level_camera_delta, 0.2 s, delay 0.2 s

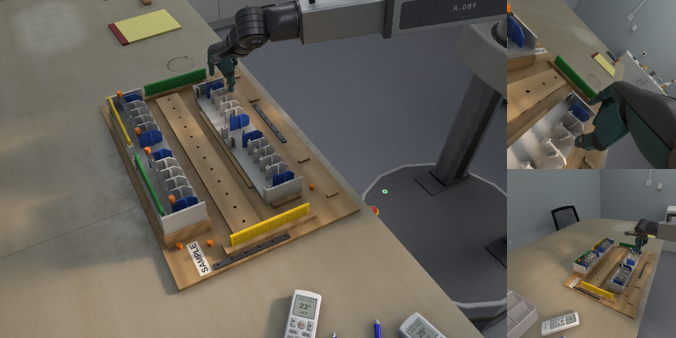R -89 677 964, -2 100 5, -58 -5 81, 42, tips 14 9 125, 21 88 123, 5 43 106, -9 32 78, -18 32 71. Base. Camera 774, -1 73 69, 100 1 0

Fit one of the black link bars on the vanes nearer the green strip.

R500500500500500500523t500482497i495515496m501493481r500500499l500500501 B500500500
